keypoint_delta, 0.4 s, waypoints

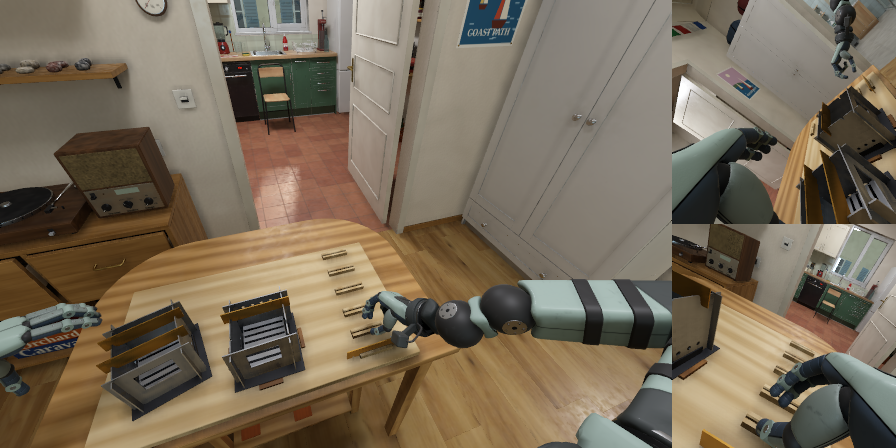R 76 526 311, -47 88 -3, -25 -10 96, 22, tips 12 22 104, 20 57 105, 5 56 105, -8 34 55. L -413 410 190, 29 91 30, -64 42 -65, 81, tips 13 22 96, 18 -101 97, 3 -102 98, -10 -102 95. Base. Camera 644, 0 63 77, 100 0 0

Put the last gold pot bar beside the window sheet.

R518534488503501495500500504t500500500i500501500m500500500r500500500 L500500500498500501500500500t500500500i500500500m500500499r500499499 B500500500
